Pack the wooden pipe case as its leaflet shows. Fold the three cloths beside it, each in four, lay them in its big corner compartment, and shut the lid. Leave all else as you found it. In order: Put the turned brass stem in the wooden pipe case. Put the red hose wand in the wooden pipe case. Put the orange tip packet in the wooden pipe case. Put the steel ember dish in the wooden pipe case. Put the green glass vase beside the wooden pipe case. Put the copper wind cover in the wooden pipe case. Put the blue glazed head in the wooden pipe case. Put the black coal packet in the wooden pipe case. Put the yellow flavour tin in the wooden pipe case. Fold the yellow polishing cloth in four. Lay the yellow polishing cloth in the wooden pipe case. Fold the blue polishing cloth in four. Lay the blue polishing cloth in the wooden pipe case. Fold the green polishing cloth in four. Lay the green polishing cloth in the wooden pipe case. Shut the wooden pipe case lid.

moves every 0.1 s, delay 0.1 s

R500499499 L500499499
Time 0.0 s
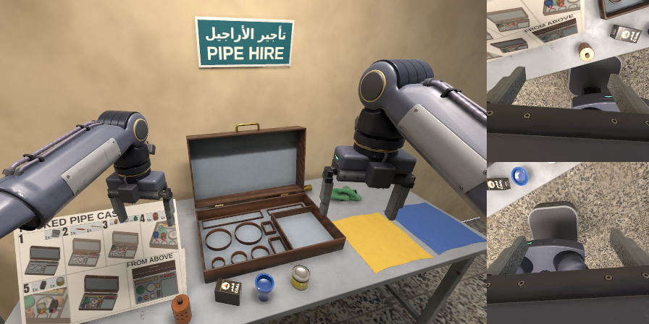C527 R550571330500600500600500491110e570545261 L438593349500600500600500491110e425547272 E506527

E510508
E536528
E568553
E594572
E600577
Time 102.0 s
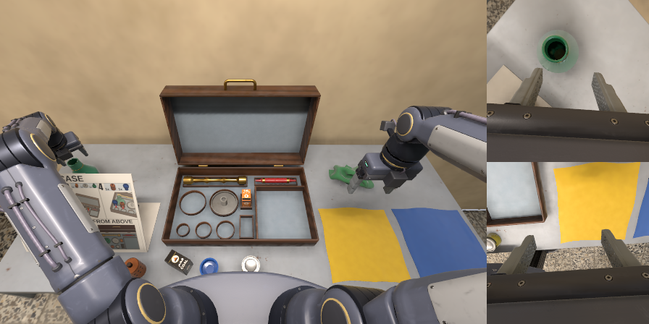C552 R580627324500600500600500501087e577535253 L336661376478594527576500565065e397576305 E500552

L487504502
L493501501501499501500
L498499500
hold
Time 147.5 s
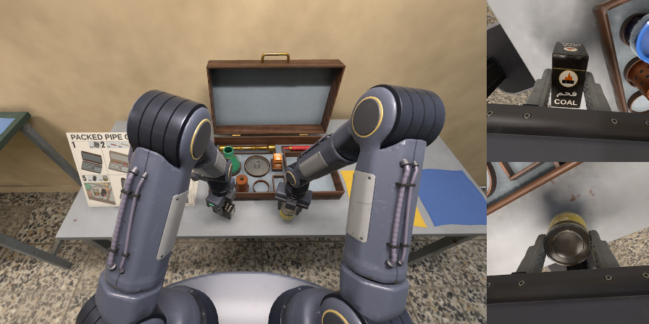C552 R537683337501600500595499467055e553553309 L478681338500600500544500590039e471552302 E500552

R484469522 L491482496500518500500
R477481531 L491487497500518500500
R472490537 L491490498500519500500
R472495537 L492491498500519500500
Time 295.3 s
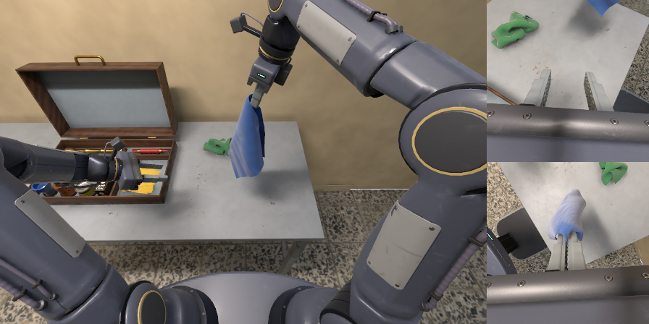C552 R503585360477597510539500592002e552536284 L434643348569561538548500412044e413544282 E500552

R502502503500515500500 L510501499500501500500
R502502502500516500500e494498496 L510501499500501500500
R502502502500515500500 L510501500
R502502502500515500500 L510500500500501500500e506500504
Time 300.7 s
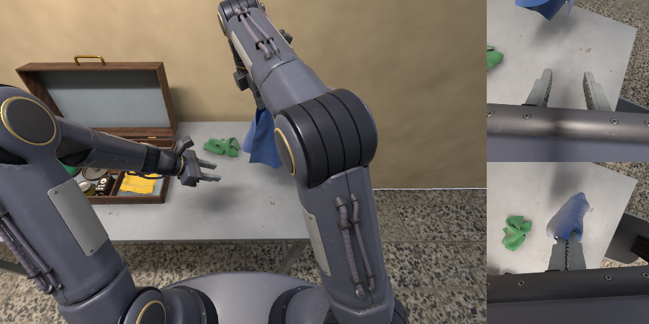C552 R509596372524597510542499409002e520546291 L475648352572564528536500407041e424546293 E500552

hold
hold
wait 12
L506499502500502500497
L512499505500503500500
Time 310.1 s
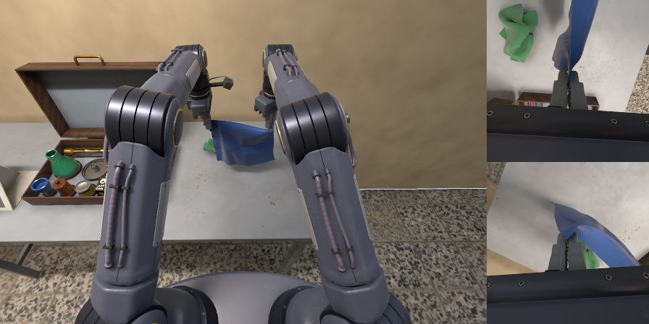C552 R518628386499600500425500434002e523558308 L467628385508600500502500400002e461555307 E500552

hold
hold
hold
hold
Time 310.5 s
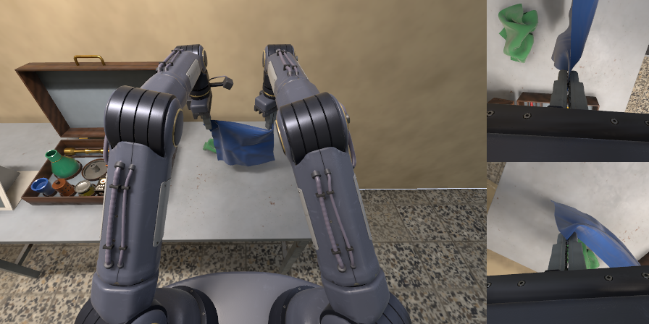C552 R518629386499600500425500434002e523558308 L467628385508600500502500400002e461555307 E500552

hold
hold
hold
hold
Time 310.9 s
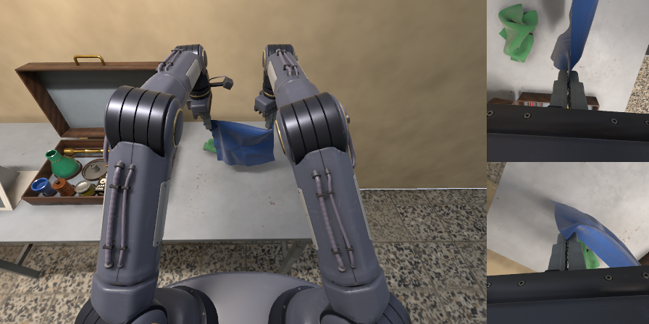C552 R518629386499600500425500434002e523558308 L467628385508600500502500400002e461555307 E500552

hold
hold
hold
hold
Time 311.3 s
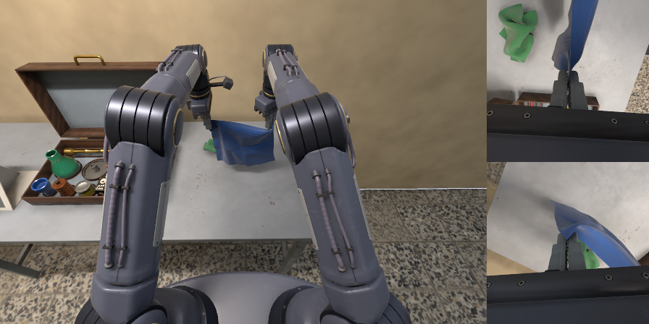C552 R518629386499600500425500434002e523558308 L467628385508600500502500400002e461555307 E500552

hold
R500501498 L500500498
R500505497 L500504497
R500511497 L500510497
R501518496 L500518496
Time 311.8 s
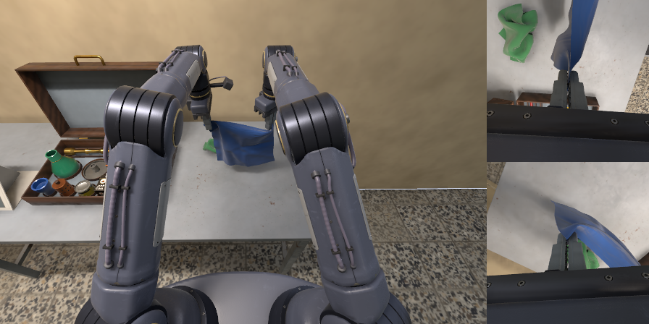C552 R518630386499600500425500434002e522558308 L467630385508600500502500400002e461555307 E500552

R501525494500501499500 L500525495
R500528491 L500529491
R500531487 L500531487
R501530482 L500529482
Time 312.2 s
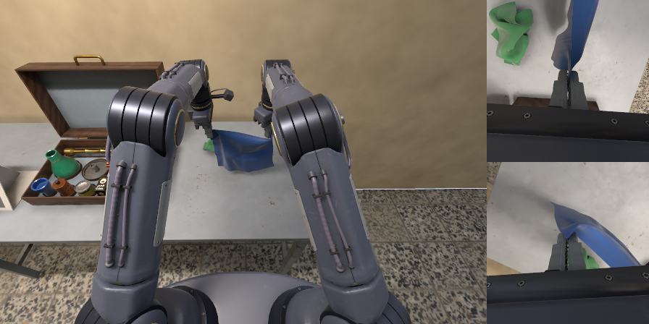C552 R518639384500600500424500435002e521559308 L467639383508600500502500400002e462555308 E500552

R501527479 L500526479
R500525476e491496493 L500524476e504496495
R500524474 L500524474e504496495
R501522473 L500522473e502496495
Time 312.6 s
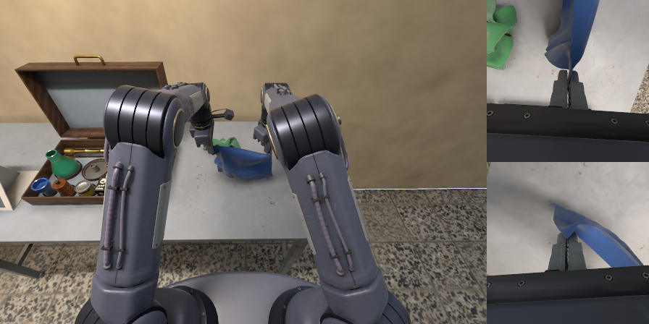C552 R518651376500600500424500435002e518557305 L467651375508600500502500400002e462554306 E500552

R501522472 L500522471e501495495
R501520471 L500520472e501495495
R500520470 L500520471e500496495
R500517472 L500516472e499496495
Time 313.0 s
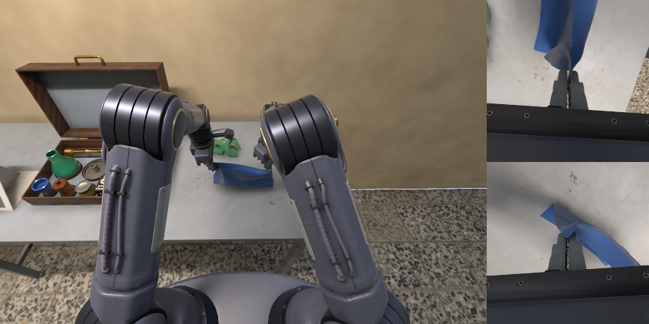C552 R519661365500600500424500435002e516555302 L467661364508600500502500400002e463551303 E500552

R500513476 L500512475e499496496
R501510479 L500510479e500497497
R501508482 L500508482e500499498
R501506486 L501506486e500499498
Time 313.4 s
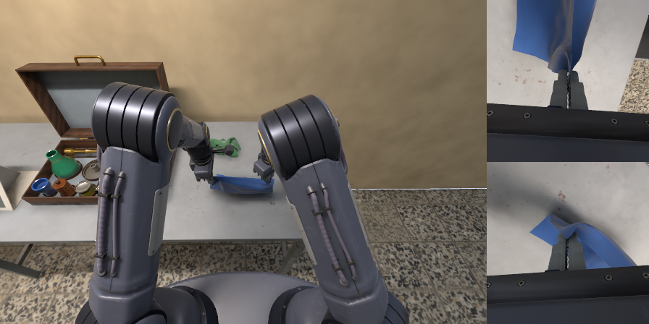C552 R519667355500600500424500435002e515553299 L468667354508600500502500400002e463550301 E500552

R500504490 L501503490e500500499
L500501494
hold
R501499499
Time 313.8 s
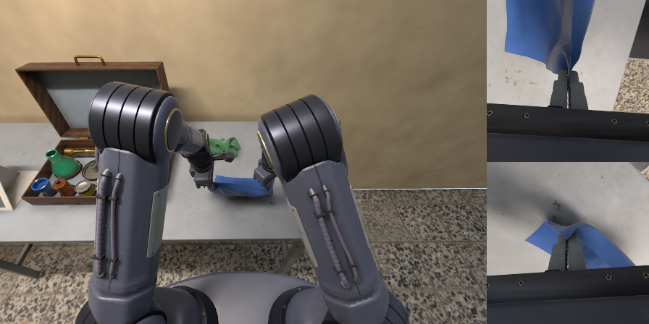C552 R519669351500600500424500435002e515552298 L468668350508600500502500400002e463549300 E500552

hold
hold
hold
R500502503 L500502504499500500500
R501505508499499500500 L501505509
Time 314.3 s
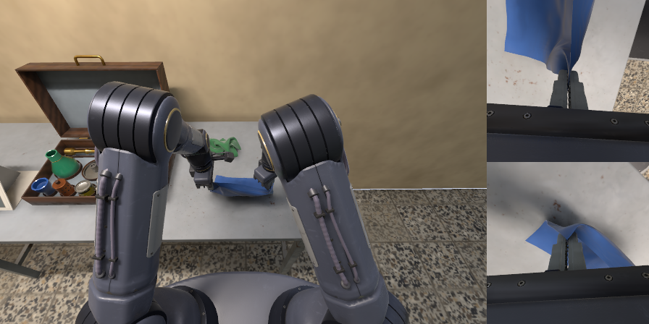C552 R519669352500600500424500435002e515553298 L468669351508600500502500400002e463549301 E500552

R502508514497499500500 L501509515498500499500
R503511518496500500500 L502511519497500499500
R502514520496500500500 L502514522496500500500
R502516522495500500500 L502516523495501500500
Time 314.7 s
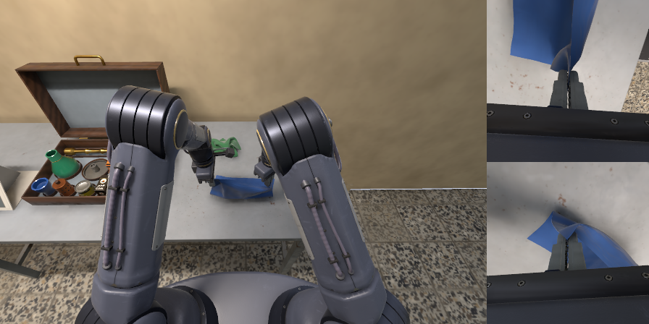C552 R519674359500600495425497434002e515560306 L468673358509599495502495400002e464556308 E500552

R503518522495500500500 L502518523495501500500
R503519521495500500500 L502519523494500500500e505533525
R502520520495500500500 L502520522494500500500e505536524
R502520519494500500500 L502520521495500500500
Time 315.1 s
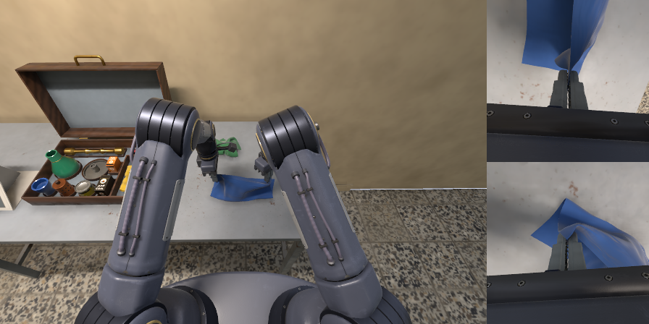C552 R520681367500599488425492435002e516569314 L469681367509599488502487401002e465566316 E500552

R502522518494500500500 L502522520495500499500
R502522517494500500500 L502522519494500499500
R502520514495500500500 L501520516495500500500
R502518512496500500500 L501518513496500500500
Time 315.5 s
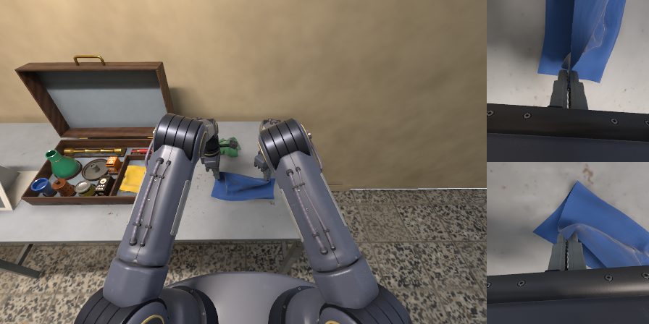C552 R521690374501598479425487436002e518583322 L470690375510597479501479402002e465582325 E500552

R501516509497500500500 L501516510497500500500
R501514506498500500500 L501514507497500500500
R501511504 L501510505
R501507503499500500500 L500507503
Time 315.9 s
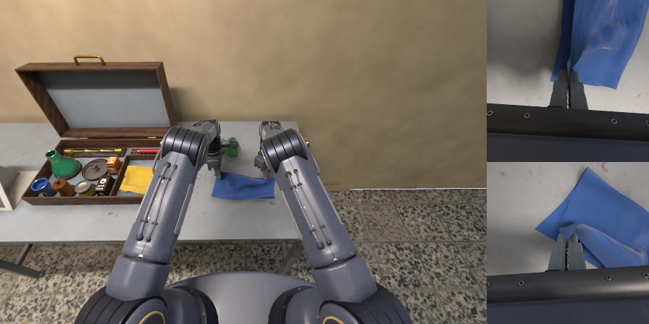C552 R521697378501597475425484436002e521596327 L470697380509596475501474403002e463596329 E500552

L500503501
hold
hold
hold
R501500499500500500520 L499499499500500500520
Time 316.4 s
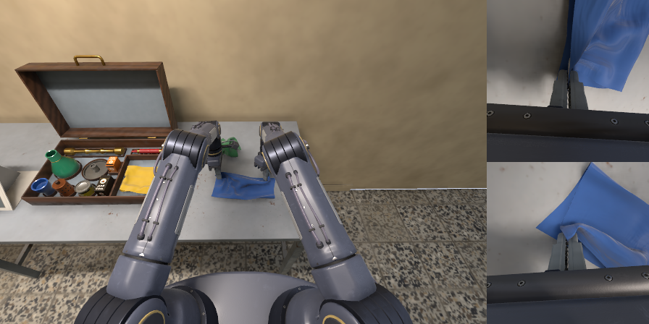C552 R521698379501597474425483436002e521598328 L470698380509596475501475403002e463597330 E500552

hold
hold
R500499498 L500499499
hold
hold
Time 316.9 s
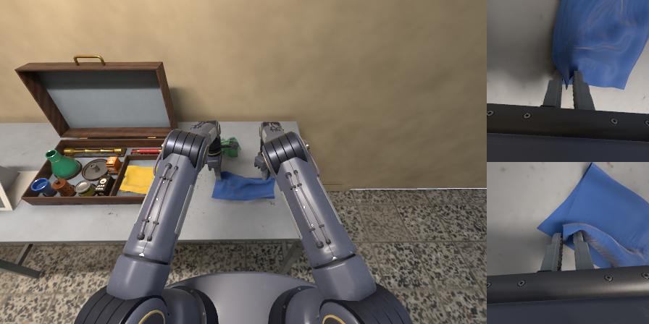C552 R521698379501597474425483436021e521598328 L470698380509596475501474403020e463597330 E500552

hold
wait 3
R500499500
hold
R500499499
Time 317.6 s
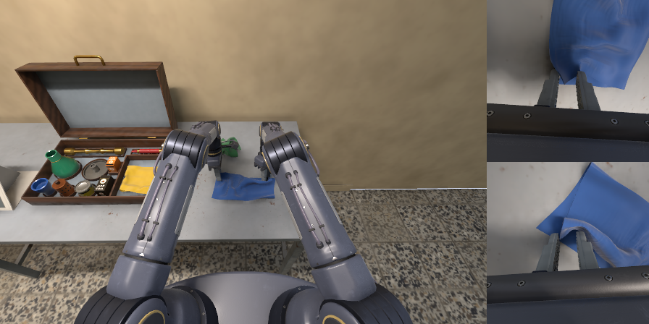C552 R521698379501597474425483436022e521598328 L470698380509596475501474403022e463597330 E500552

hold
hold
R501491501 L500494500
R502482504500500500503 L499488502
R503474505501497500503 L499480504500500500500
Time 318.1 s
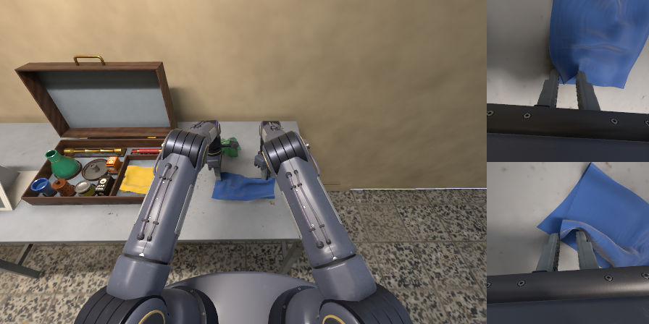C552 R521694380501597474425483436022e522596328 L470696381509596475501474403022e463596330 E500552

R504471503502493501506 L499476505500501500504
R504474499502489502500 L499475505501505500500
R504481495503485502506 L500478504502509499508
R505487492503483502500 L501482503502511499500
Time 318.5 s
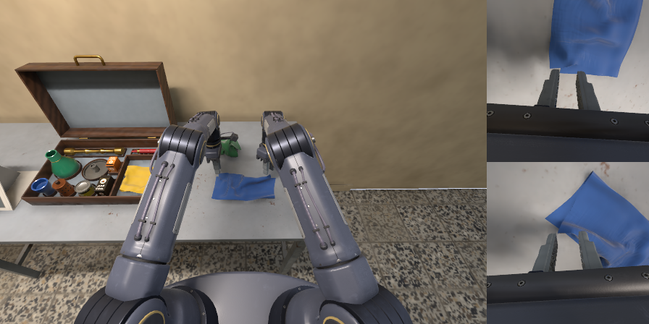C552 R523686381502597476433484428032e522590327 L469688383508596475497475403022e462593329 E500552

R505490491503483502504 L502486501502511499509
R505491491503483502500 L502488501502511499500
R504491491503483502504 L502490500502511499504e503497499
R504491491503483502500 L501491500502511499500e505497498
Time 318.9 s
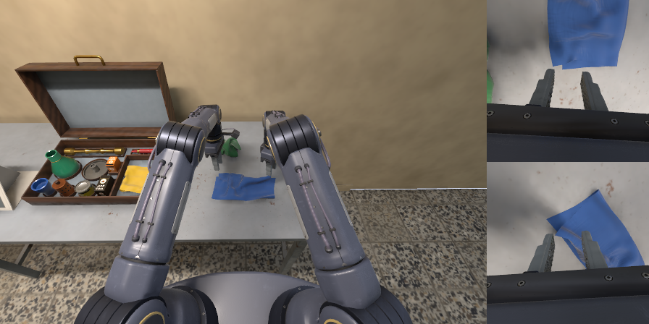C552 R525681378504598482453486413040e522581323 L470682384506597477481478404039e463589328 E500552

R504491491503483502504 L502491500502512499504
R504491491503483502500 L502490501503512499500
R504491491503484502503 L502491500502511499504
R505491491503483503500 L501491500502511499500
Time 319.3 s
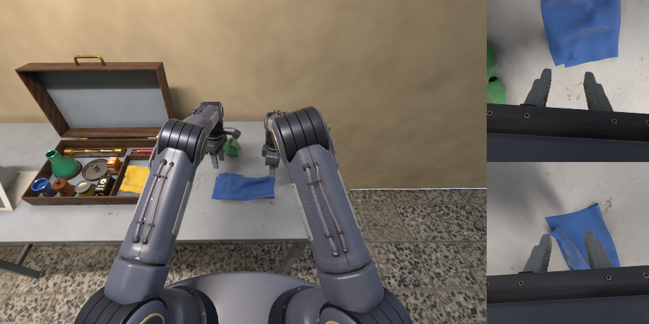C552 R526678374505599487476489404047e523573320 L471679385504598479465482408047e464587327 E500552

R504491491503483503504 L501491500502511499504
R504491491503483502500 L502490501503511499500
R503491490503484502504 L502490501502511499504
R504491491504484502500 L502491500502512499500
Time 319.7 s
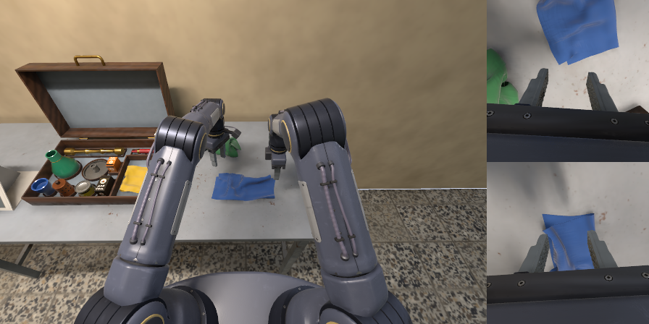C552 R528674371503600493503493400055e528564315 L471675386502598482449485415055e464583325 E500552

R504491491504484502503 L502491500502511499503
R503492491503484502500 L502492500502510499500
R503493492502486502500 L501493500502509499500
R503494494502489501500 L500494500502508499500
